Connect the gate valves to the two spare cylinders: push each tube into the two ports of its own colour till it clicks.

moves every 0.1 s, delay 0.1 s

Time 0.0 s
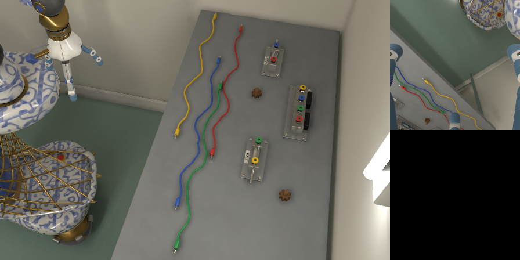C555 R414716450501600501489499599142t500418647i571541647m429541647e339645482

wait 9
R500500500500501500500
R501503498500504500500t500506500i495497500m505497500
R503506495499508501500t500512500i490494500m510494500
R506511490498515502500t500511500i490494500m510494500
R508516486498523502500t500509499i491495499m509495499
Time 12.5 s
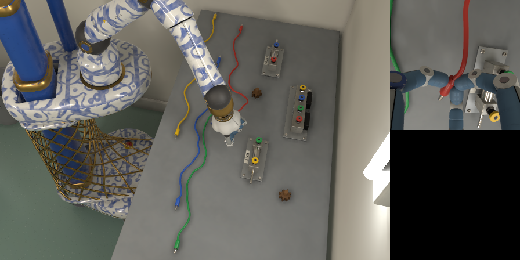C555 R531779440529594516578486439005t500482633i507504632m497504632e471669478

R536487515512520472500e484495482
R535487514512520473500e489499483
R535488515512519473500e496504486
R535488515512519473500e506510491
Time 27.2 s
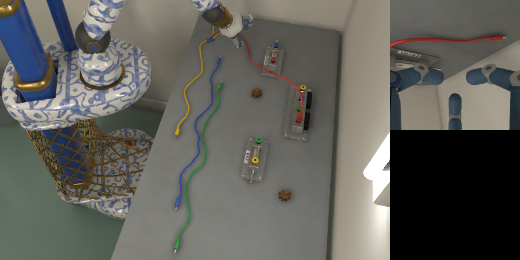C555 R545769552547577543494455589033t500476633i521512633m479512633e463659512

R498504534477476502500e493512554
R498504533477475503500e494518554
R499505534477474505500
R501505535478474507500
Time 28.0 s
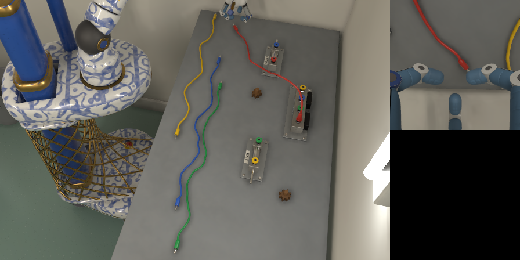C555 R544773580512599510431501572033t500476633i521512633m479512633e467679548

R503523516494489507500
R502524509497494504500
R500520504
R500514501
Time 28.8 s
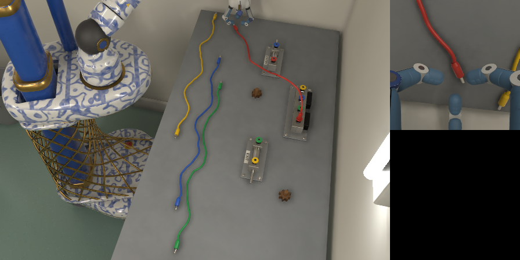C555 R545786587500600500419500558033t500476633i521512633m479512633e476697554

hold
hold
hold
R501500500
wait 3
R500507498500499500500
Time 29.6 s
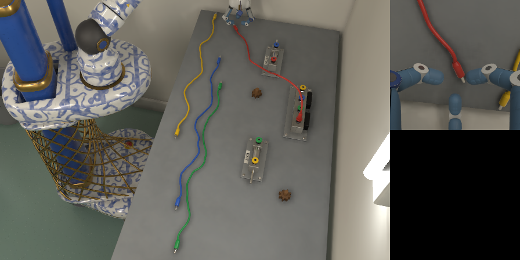C555 R545787587500600500419500558033t500476633i521512633m479512633e476697554

R501514497
R502520497500499500500
R502521497500498500500
R501517498
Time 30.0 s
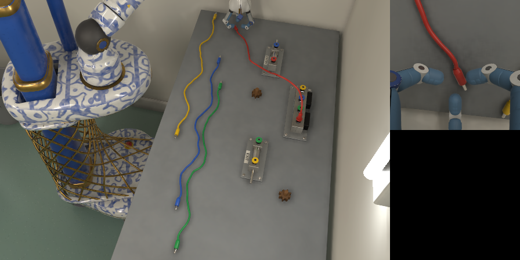C555 R546792586500600500418500557033t500476633i521512633m479512633e478699554

R500510500
R499504500
R500502500
R500502500
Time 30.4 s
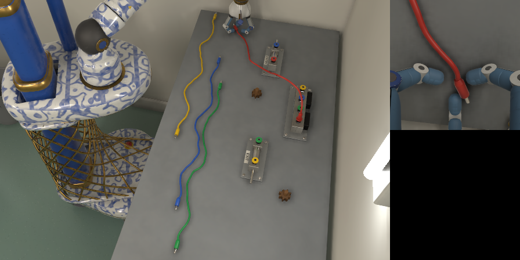C555 R546796586500600500417500556032t500476632i521512632m479512632e479701554

hold
Rt500503500i498499500m502499500
Rt500505500i496498500m504498500
hold
Rt500504501i496498501m503498501
Ri496498501m503498501
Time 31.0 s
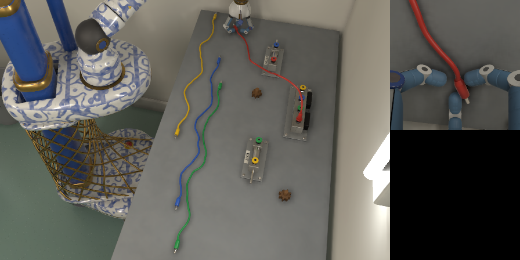C555 R546796586500600500417500556025t500480632i518510632m482511632e479702554

Rt500503501m503498501
Rt500503500i501501500m504498500
Rt500504500m504498500
Rt500504500m499500500
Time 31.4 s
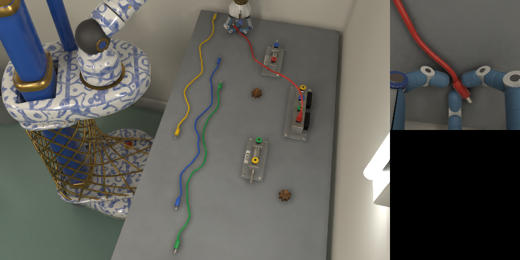C555 R546796586500600500417500556018t500484633i516509632m485509632e479702554

Rt500504500
Rt500504501
Rt500503501
Rt500503501m499501501
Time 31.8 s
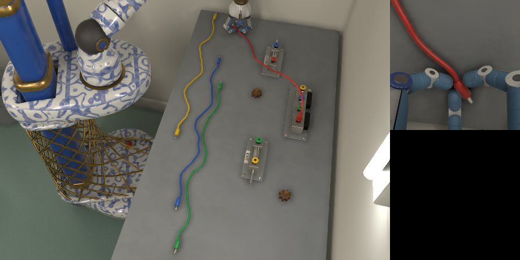C555 R546796586500600500417500556016t500489632i517510632m485508632e479702554

Rt500504501
hold
Rt500504501
Rt500503497i494496496m506497496
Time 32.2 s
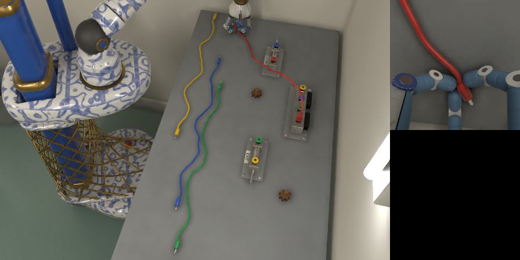C555 R546796586500600500417500556013t500494632i517510632m485508632e479702554

Rt500508493i486491491m514492491
Rt500512490i480488486m519489486
Rt500509493i484491490m513493492
Rt500507496i488493493m508495495
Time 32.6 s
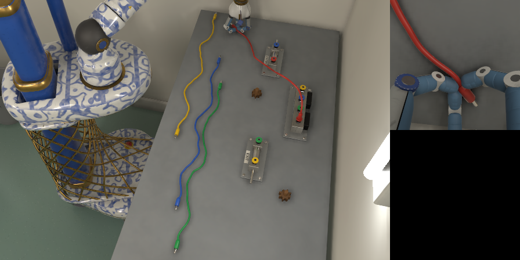C555 R546797586500600500417500556004t500496630i514508630m491505628e479702554

Rm509495494
Rt500507495i488493493
Rt500508495
hold
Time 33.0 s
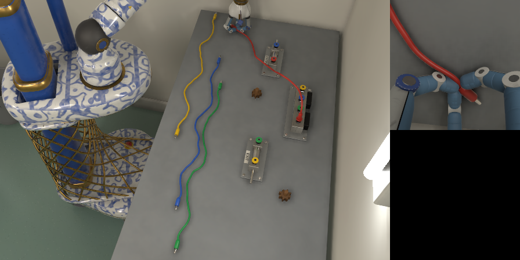C555 R546797586500600500417500556003t500497630i513508630m491504629e479702554

hold
Ri488492492m510495493
hold
Rt500501497i492495495m505498496
Rt500488501i501500500m495503501
Rt500479504i507504502m488507503
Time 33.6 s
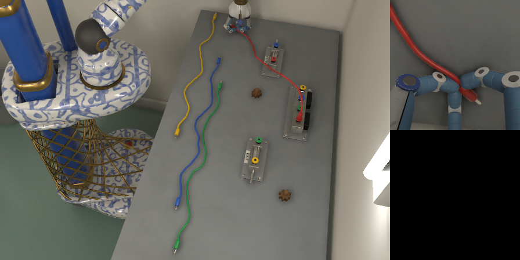C555 R546797586500600500417500556003t500497631i513508631m491504630e479702554

Rt500480502i508505502m488509503
Rt500483502i508505502m490508502
Rt500488501i504503501
Rt500492501m496503501
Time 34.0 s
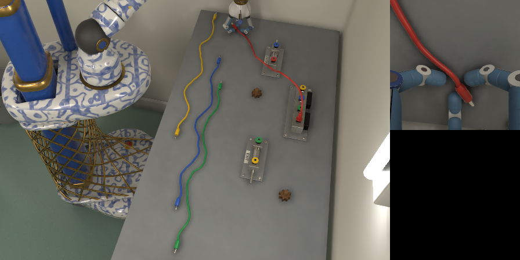C555 R546796586500600500417500556030t500477632i520511632m481511632e479702554

Rt500491502i499500500m500499500
Rt500502499i491495495m509494495
Rt500510497i484490490m517490490
Rt500514495i483490488m518490488
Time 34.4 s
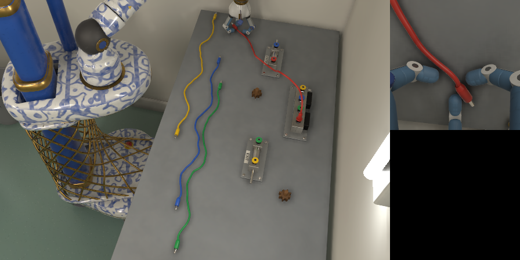C555 R546796586500600500417500556035t500469632i519511631m480511631e479702554

Rt500514494i485491492m515491492
Rt500497503i511509507m489509507
Rt500493506i513512508m487512508
Rt500490506i515513507m485513507
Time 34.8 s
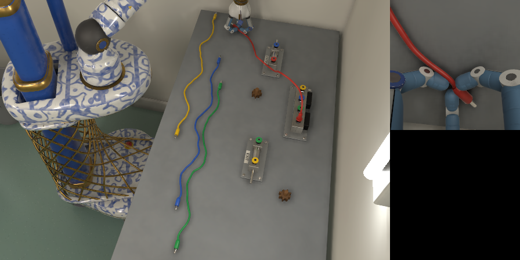C555 R546797586500600500417500556013t500482628i512504628m488503628e479702554

Rt500495503i510508504m490508504
hold
hold
Ri502502502m497502502
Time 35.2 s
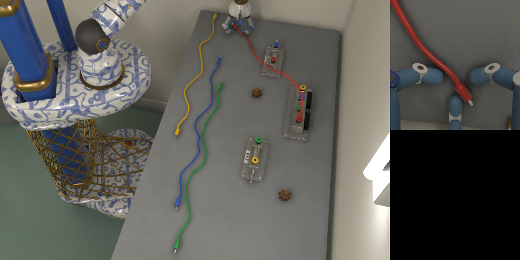C555 R546796586500600500417500556038t500474633i524515633m476514633e479701554

Ri502501502m498501502
Rt500501500i501500502m499501502
hold
R499503501500499500500i500499502m500500502
R499503504500492500500i499499501e498504505
R498503508500485500500t500502499i498498500m502499500e499506506
R498503508500487500500t500504499i495497499m505497499e500504502
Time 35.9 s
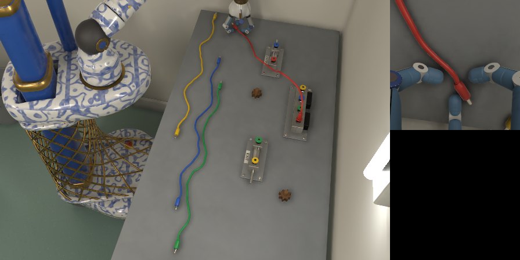C555 R546796587500600500413500550036t500475633i524513634m477513633e478702554

Ri494497499m505497499
Rt500503500m505498500
Rt500502500i496498500m504498500
Rt500503500i496498500m504498500
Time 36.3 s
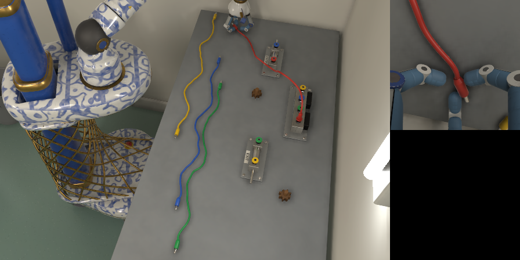C555 R546796589500600500409500542025t500479632i518510632m483510632e478703555

Rt500503500i496498500m504498500
Rt500504500i500501500m499500500
Rt500504500
Rt500504500
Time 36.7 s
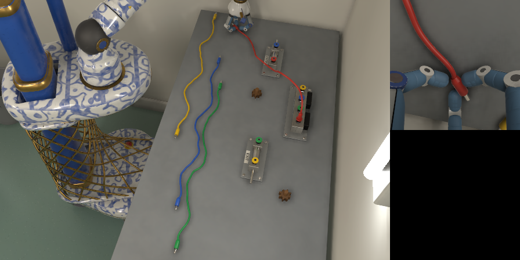C555 R546796589500600500409500542020t500483632i516509632m484509632e478703555

Rt500504501
Rt500503501
Rt500504501
Rt500504501
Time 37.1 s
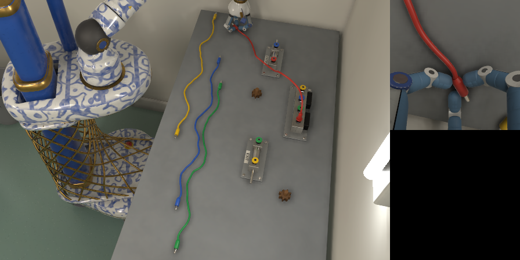C555 R546796589500600500409500542018t500488632i517510632m483509632e478703555

Rt500504500
Rt500502497i494495496m506497496
Rt500506493i486491490m513493491
Rt500510491i481488486m518490487
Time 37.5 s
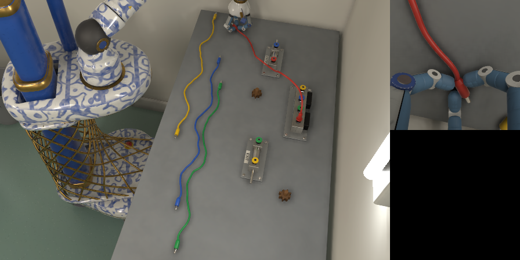C555 R546797589500600500409500542013t500491631i516510631m486508630e478703555

Ri483490487m513493491
Rt500510494i483489488m512496493
Rt500510494
hold
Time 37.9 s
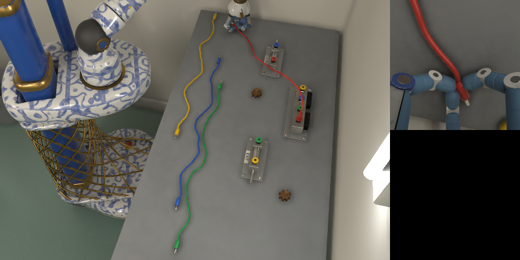C555 R546797589500600500409500542006t500493629i513511630m491502627e478703555

Rt500511493i483487488m512496492
hold
Rt500504496i488490492m507499496
Rt500492500i499496498m496505501
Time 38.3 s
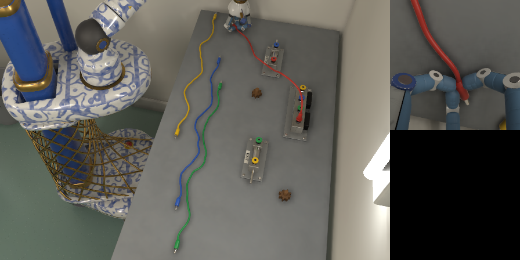C555 R546797589500600500409500542006t500493630i513511631m491502628e478703555

Rt500483503i507501501m489510504
Rt500483504i509502502m487511505
Rt500487502i509503502m488511504
Rt500492501i507503501m495505501
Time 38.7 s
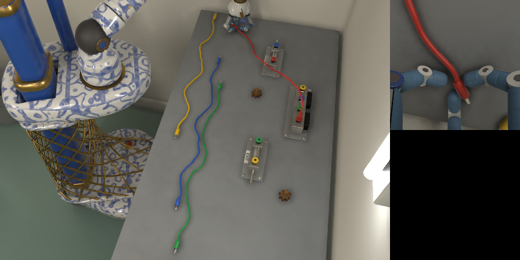C555 R546796589500600500409500542027t500478632i519511632m481510632e478703555

Rt500494501i505502501m497503501
Rm499501501
Rt500501499i494497498m506496498
Rt500507497i487493494m512493494
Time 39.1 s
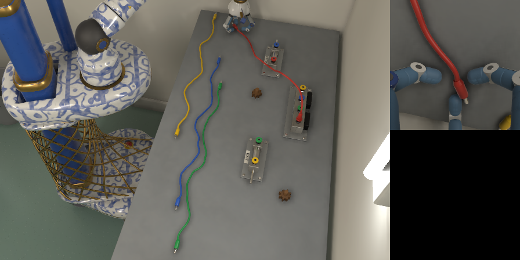C555 R546796589500600500409500542037t500472632i523513632m478513632e478703555

Rt500511495i484491491m515491491
Rt500501501i503502502m496502502
Rt500497503i509506505m491506505
Ri511508506m489508506
